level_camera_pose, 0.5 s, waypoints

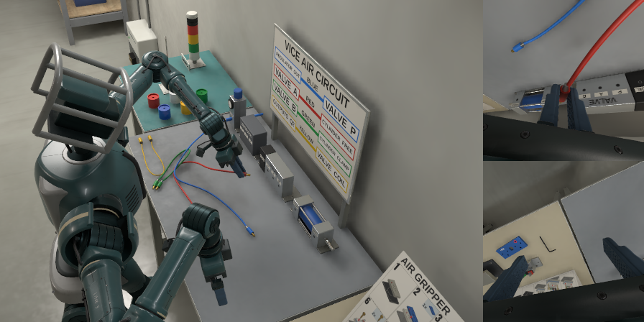R -43 960 692, 14 99 3, -22 0 97, 110. L 14 1113 1230, 45 89 -8, 18 0 98, 13. Base. Camera 1269, 1 65 76, 100 -1 0
R489740423514599503478500597110 L503778558545589492518500598013 B500500500

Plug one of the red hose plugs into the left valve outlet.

L517798582543589518461500592000
